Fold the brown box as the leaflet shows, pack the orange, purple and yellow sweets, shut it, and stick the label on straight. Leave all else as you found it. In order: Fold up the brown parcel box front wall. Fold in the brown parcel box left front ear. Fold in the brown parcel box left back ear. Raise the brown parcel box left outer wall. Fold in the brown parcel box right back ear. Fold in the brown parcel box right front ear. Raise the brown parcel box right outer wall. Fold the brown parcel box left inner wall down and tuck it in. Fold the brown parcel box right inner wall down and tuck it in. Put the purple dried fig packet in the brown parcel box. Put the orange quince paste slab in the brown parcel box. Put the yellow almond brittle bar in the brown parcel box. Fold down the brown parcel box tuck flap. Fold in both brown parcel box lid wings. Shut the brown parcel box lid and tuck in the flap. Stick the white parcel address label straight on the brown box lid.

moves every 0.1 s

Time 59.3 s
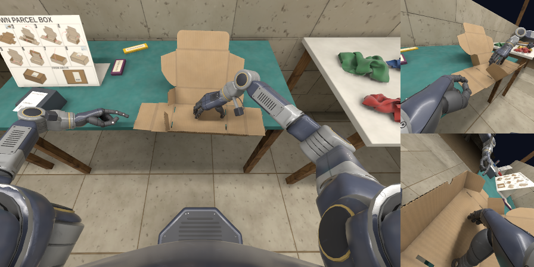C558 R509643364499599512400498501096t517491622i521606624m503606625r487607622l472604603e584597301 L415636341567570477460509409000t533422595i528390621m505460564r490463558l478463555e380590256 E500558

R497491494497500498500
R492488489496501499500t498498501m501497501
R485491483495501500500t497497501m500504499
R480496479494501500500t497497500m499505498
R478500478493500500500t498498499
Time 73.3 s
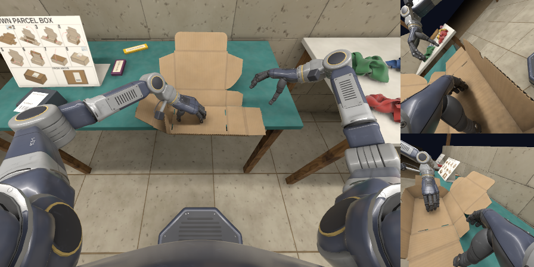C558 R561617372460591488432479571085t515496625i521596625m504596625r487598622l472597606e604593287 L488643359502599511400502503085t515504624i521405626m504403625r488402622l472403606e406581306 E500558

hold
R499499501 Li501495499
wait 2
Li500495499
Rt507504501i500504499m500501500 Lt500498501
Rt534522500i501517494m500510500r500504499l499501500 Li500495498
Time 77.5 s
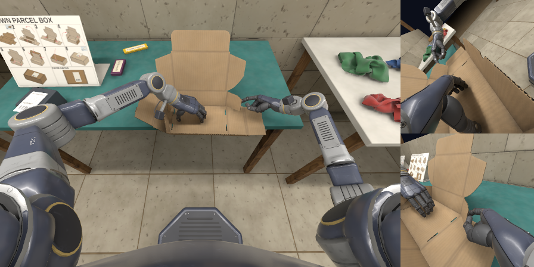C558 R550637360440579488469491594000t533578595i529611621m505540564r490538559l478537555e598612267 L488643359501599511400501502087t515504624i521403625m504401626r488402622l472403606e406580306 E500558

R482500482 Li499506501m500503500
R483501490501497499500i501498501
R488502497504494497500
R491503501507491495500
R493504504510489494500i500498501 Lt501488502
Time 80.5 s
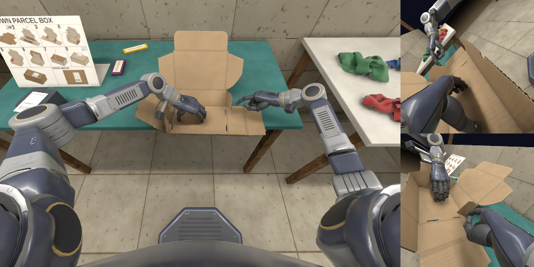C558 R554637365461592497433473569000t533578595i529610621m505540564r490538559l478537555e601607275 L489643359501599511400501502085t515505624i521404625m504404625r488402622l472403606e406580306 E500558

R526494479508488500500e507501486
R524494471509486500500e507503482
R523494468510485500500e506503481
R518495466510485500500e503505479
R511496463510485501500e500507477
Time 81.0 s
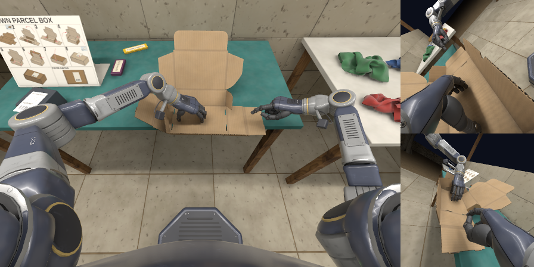C558 R567633350460592504418463544000t533578595i529609621m505540564r490538559l478537555e604608265 L488643359501599511400501502085t515505624i521404625m504404625r488402622l472403606e406580306 E500558

R502499458510485503500e496512473
R495501455509486504500e491515471
R488507463507489503500
R482513475505492502500
R477521488502495501500
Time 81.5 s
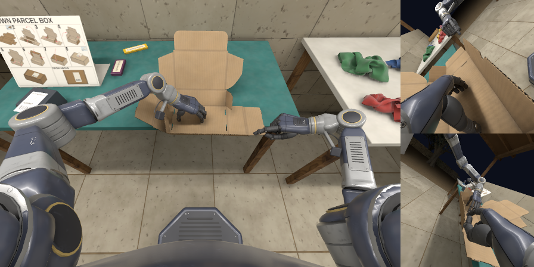C558 R564636331455588510414453519000t533578595i529609621m505540564r490538559l478537555e598616252 L489643359501599511400501502085t515505624i521404625m504404625r488402622l472403606e406580306 E500558

R476524499
R481517510
R489506518
R494497527
R494492532i499499501e511486529
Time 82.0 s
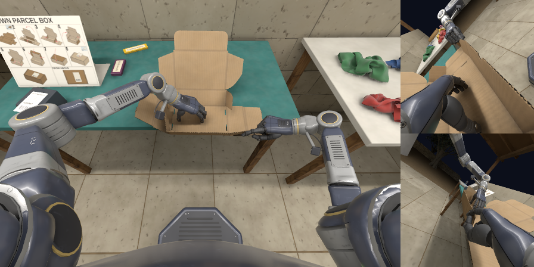C558 R556642337454588509413453517000t533578595i530609621m505540564r490538559l478537555e596617257 L489643359501599511400501502085t515505624i521404625m504404625r488402622l472403606e406580306 E500558

R487493532e507487528
R479498529e500493525
R472506522i499503500e494499519
R468512515i499503499e490503512
R466513503i499503499e488508502
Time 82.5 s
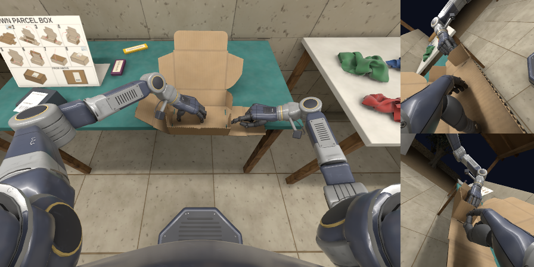C558 R544643351454588509413453517000t533578595i529609622m505540564r490538559l478537555e595614270 L489643359501599511400501502085t515505624i521404625m504404625r488402622l472403606e406580306 E500558

R467511493e488511493
R473508487i500502499
R481506486501500500500
R490503491
Ri501501500
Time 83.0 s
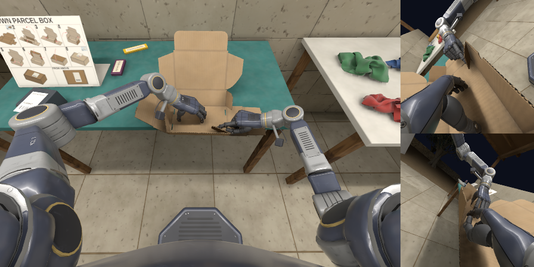C558 R532647346454588510413453517000t533578595i528611621m505540564r490538559l478537555e590619265 L489643359501599511400501502085t515504624i521404625m504404625r488402622l472403606e407580306 E500558

R500500499
Ri502500500
Ri502500500
R501500502i502499500
R507499507i501500500
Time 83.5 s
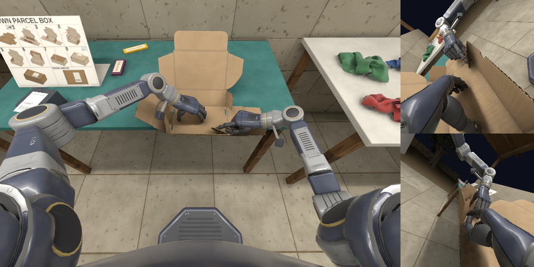C558 R532647346454588509414453517000t533578595i529611621m505540564r490538559l478537555e590619265 L489643359501599511400501502085t515504624i521404625m504404625r488402622l472403606e407580306 E500558

R514496511
R521493512i500499500
R527491510i500499500
R531491505i500499500
R533493501i499500500e513490500
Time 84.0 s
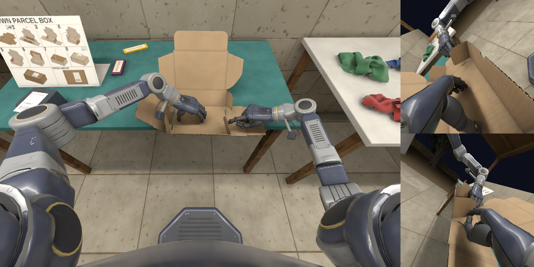C558 R542643350454588509413453517000t533578595i529610621m505540564r490538559l478537555e594615269 L489643359501599511400501502085t515504624i521404625m504404625r488402622l472403606e407580306 E500558

R531495497498502500500e513492497
R528496495495504499500
R524495493492507499500
R521493492489510498500
R519493491487512498500
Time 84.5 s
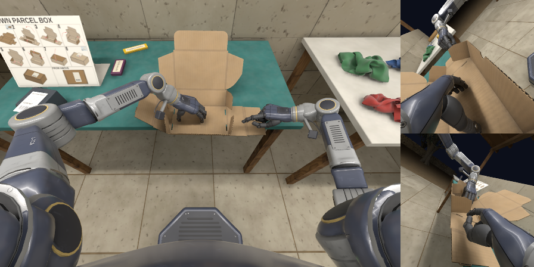C558 R559640347456590504415457531000t533578595i528610621m505540564r490538559l478537555e600612265 L489643359501599511400501502085t515505624i521404625m504404625r488402622l472403606e406580306 E500558

R518493491487512498500
R517493492488511499500
R515495493488510500500
R514496492488511501500e506496490
R513497492488512503500
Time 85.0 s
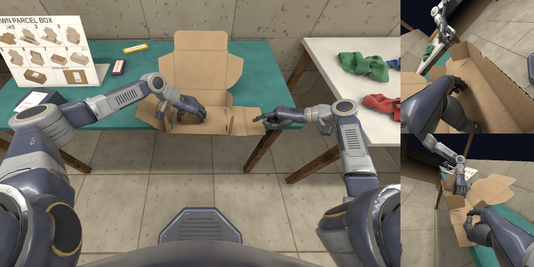C558 R568637342456590492425468558000t533578595i528610621m505540564r490538559l478537555e603611259 L489643359501599511400501502085t515505624i521404625m504404625r488402622l472403606e406580306 E500558

R512498491488512505500
R511500491488513505500
R510500491488513505500
R509500491489512506500
R509500491489512506500
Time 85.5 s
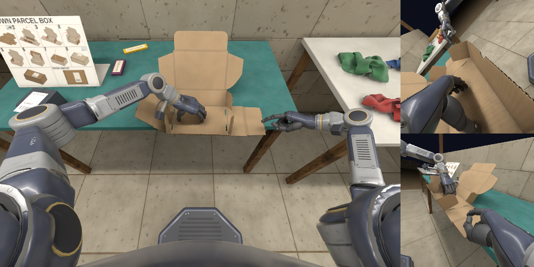C558 R573636338446583486442476578000t533578595i528610621m505540564r490538559l478537555e602613253 L489643359501599511400501502085t515505624i521404625m504404625r488402622l472403606e406580306 E500558

R510500491489512506500
R510501491489512506500e499502487
R509501492489511506500
R508500493491509505500
R506499494493507503500
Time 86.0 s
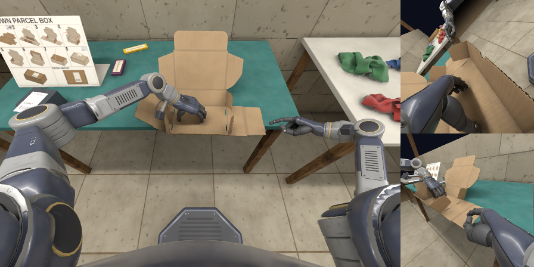C558 R578636333433573483463488592000t533578595i528610621m505540564r490538559l478537555e601614246 L489643359501599511400501502085t515505624i521404625m504404625r488402622l472403606e406580306 E500558

R502499497497504501500
hold
hold
hold
hold
R509508499
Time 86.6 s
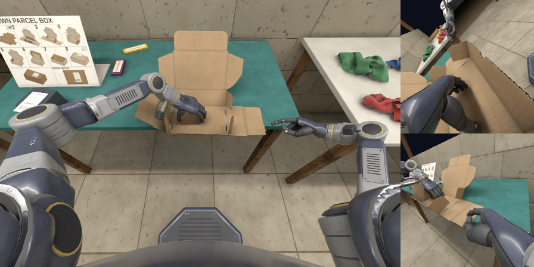C558 R580636332431571484468491594000t533578595i528610621m505540564r490538559l478537555e600614245 L489643359501599511400501502085t515505624i521404625m504404625r488402622l472403606e406580306 E500558

R517516498
R512524498
R502530499
R493532500e492506500
R487529500e491507499
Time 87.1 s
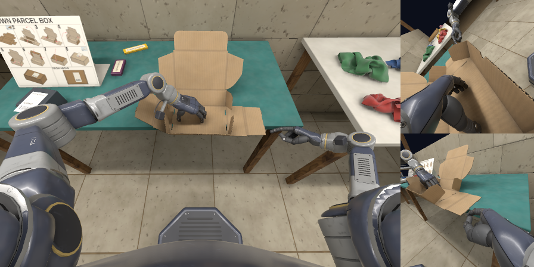C558 R583649331431570483468491594000t533578595i528610621m505540564r490538559l478537555e598616246 L488643359501599511400501502085t515505624i521404625m504404625r488402622l472403606e406580306 E500558

R479520500e488510497
R474509501e486510495
R475493501e490507494
R478479501
R481474502
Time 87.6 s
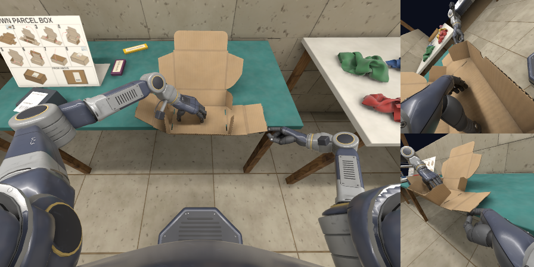C558 R570648332431571484468491594000t533578595i528610621m505540564r490538559l478537555e593620244 L489643359501599511400501502085t515505624i521404625m504404625r488402622l472403606e406580306 E500558

R483474503500499500500i501500500
R487479507503494499500
R490483510506488499500
R493488512508486498500i501500500
R495490513509485498500
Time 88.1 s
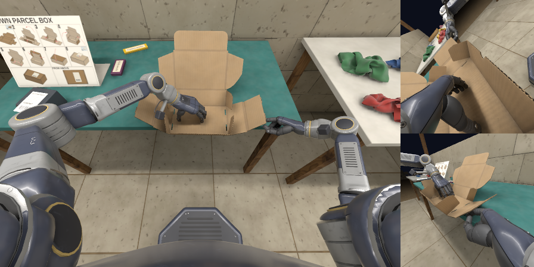C558 R565639335435574480455485588000t533578595i529610621m505540564r490538559l478537555e597617250 L489643359501599511400501502085t515505624i521404625m504404625r488402622l472403606e406580306 E500558

R496491513509485498500
R495491513510485498500
R494491514511486499500e509487524
R493492513511487499500
R492494513512488500500i501502499
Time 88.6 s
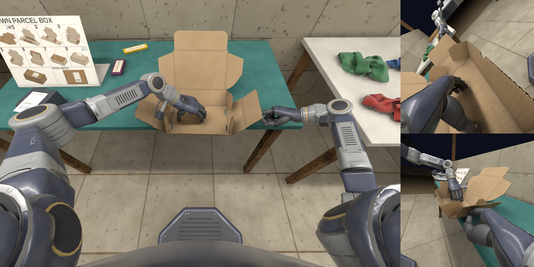C558 R562635343444580478431470566000t533578595i529608622m505540564r490538559l478537555e602610263 L488643359501599511400501502085t515505624i521404625m504404625r488402622l472403606e406580306 E500558

R491495514513489501500i501503499
R491496514514490501500
R491497514515490501500i500504499
R490497514515490501500
R489497514514491502500
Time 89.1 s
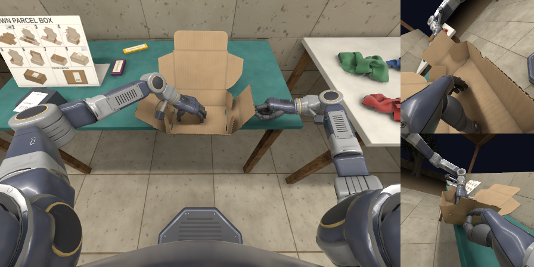C558 R557633351446583490421454541000t533578595i529609622m505540564r490538559l478537555e600608273 L488643359501599511400501502085t515505624i521404625m504404625r488402622l472403606e406580306 E500558

R488498513514493503500i500503498
R488499511514495504500i500504498
R492500506509497503500i500503498
R497500502
hold
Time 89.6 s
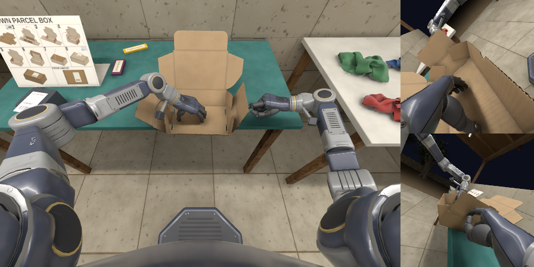C558 R554632355442582499421444527000t533578595i529610621m505540564r490538559l478537555e597608277 L489643359501599511400501502085t515505624i521404625m504404625r488402622l472403606e406580306 E500558

Ri499502500
Ri499501500
hold
Ri500501500
hold
R498501500
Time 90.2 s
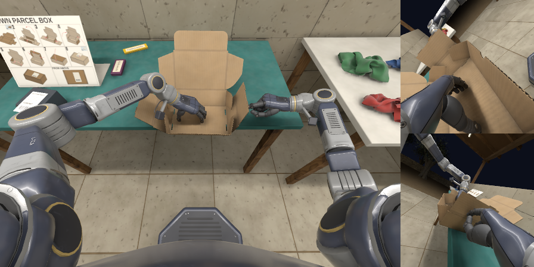C558 R554632355442582499421444527000t533578595i529610621m505540564r490538559l478537555e597608277 L489643359501599511400501502085t515505624i521404625m504404625r488402622l472403606e406580306 E500558

hold
R499500500i500502499
hold
R495500502503500501500e500500500
R488501506510499505500i500501499e495504500
R483503508513499507500
